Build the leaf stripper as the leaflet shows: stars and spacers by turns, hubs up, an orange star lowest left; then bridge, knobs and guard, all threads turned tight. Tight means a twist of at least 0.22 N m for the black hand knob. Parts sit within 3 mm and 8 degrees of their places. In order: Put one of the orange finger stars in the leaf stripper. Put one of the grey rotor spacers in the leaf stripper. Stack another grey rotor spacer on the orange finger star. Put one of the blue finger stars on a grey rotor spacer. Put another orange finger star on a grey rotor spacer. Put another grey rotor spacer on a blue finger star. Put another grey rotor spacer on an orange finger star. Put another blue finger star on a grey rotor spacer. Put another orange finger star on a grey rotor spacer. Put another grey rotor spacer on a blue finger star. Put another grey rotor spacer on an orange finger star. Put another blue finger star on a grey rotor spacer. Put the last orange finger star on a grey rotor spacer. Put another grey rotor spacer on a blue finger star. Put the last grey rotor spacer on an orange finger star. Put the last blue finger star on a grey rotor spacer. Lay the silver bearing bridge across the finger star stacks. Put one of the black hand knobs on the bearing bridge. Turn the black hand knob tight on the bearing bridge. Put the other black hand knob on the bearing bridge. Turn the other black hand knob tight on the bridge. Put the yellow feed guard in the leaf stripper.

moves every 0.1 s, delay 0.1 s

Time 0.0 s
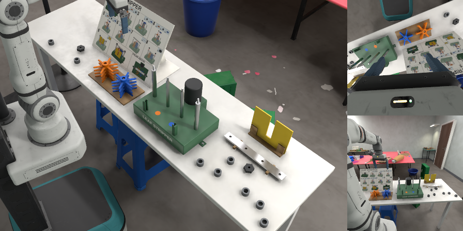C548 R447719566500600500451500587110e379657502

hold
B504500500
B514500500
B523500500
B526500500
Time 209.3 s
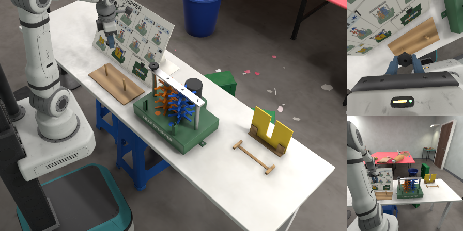C548 R435760585499600501529501404035e393657517

R546479453499512499500
R547480452499512500500
R547481452499512500500
R548483451499512499500
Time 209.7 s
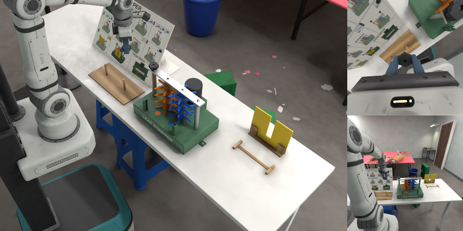C548 R454751566499600501512501401035e390657509

R548486451499513499500
R548487451499513499500
R548489451499512500500
R549492450499511500500
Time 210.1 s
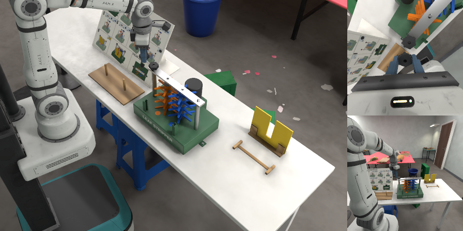C548 R473745546500600500495500400035e392657509

R549495450499510500500
R550497450499510499500
R549500450499510499500
R549504450500509499500
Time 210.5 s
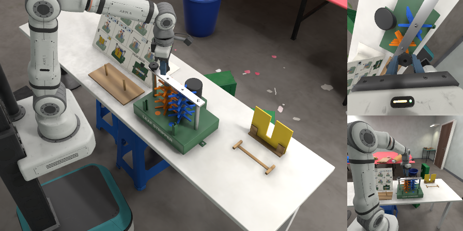C548 R493743526500600500480500402035e403658510

R547509452500508500500
R544511456499507500500
R534511465499506499500
R524509476499504499500
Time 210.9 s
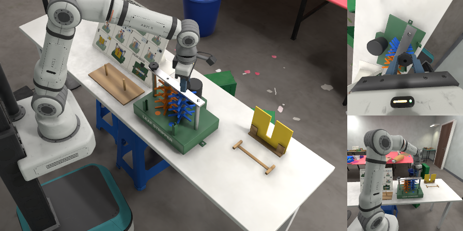C548 R511746508499600500469500405035e420662507

R512505488
R505502496
hold
R500500500
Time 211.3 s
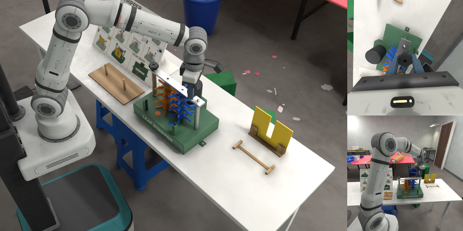C548 R515748503500600500467500406035e425665506

R502500500
R507500498
R512500496
R513502495
